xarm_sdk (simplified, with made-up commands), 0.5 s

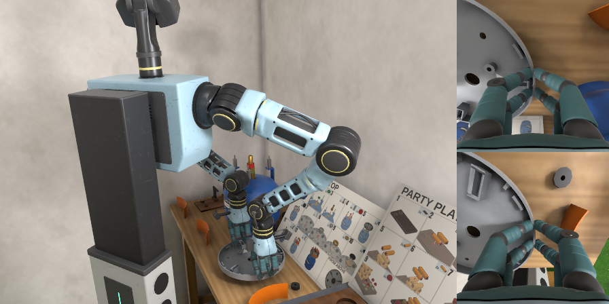R 163 -267 750, 0 0 -100, -63 -78 0, 0, tips 18 -6 130, 19 7 131, -19 7 130, -19 -6 130. L 296 -103 749, 0 0 -100, 63 78 0, 0, tips 19 7 130, 19 -7 130, -19 -6 130, -19 7 130. Base. Camera -722 -736 1466, 80 52 -31, 53 -85 -5
right.set_servo_cartesian([163.0, -266.7, 749.7, -179.9, -0.1, -38.8])
right.set_gripper_position(0)
right.move_thumb(18.2, -5.7, 130.1)
right.move_index(18.6, 7.3, 130.6)
right.move_middle(-18.6, 7.3, 130.5)
right.move_ring(-18.6, -5.9, 130.5)
left.set_servo_cartesian([295.5, -102.7, 749.4, -179.8, -0.1, 141.1])
left.set_gripper_position(0)
left.move_thumb(18.8, 6.6, 130.0)
left.move_index(18.6, -6.5, 130.0)
left.move_middle(-18.6, -6.3, 130.2)
left.move_ring(-18.6, 6.8, 130.1)
base.move(0.0, 0.0, 0.0)

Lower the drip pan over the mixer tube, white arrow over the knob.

right.set_servo_cartesian([217.6, -292.9, 816.3, -180.0, 0.0, -24.4])
right.move_thumb(18.3, 11.7, 120.0)
right.move_index(18.6, -21.8, 111.6)
right.move_middle(-18.6, -22.3, 111.0)
right.move_ring(-18.6, 22.4, 112.1)
left.set_servo_cartesian([304.2, -100.7, 815.7, -179.8, -0.1, 155.9])
left.move_thumb(18.7, -12.8, 119.3)
left.move_index(18.6, 20.9, 112.3)
left.move_middle(-18.6, 21.4, 111.3)
left.move_ring(-18.6, -20.0, 112.2)
